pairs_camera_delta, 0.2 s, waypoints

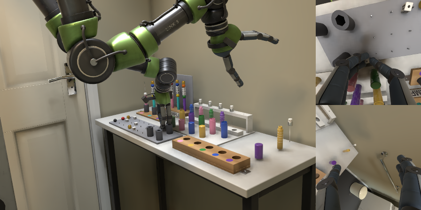R 274 -124 923, 81 45 38, 55 -80 -25, 126, tips 0 -75 146, 12 74 147, -12 74 147. L 23 78 1309, 6 97 23, -34 -20 92, 3, tips 0 11 146, 12 -7 147, -12 -11 148. Base. Camera 416, -7 -97 -24

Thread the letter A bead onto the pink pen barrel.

R: position x=+0 y=+0 z=+0 index index_x=+0 index_y=+0 index_z=+0 middle middle_x=+0 middle_y=+0 middle_z=+0 | L: position x=-2 y=-22 z=-1 grip=-3 thumb thumb_x=+0 thumb_y=-3 thumb_z=-1 index index_x=+0 index_y=+2 index_z=-1 middle middle_x=+0 middle_y=+6 middle_z=-2 | base forward=+0 left=+0 turn_left=+0.0
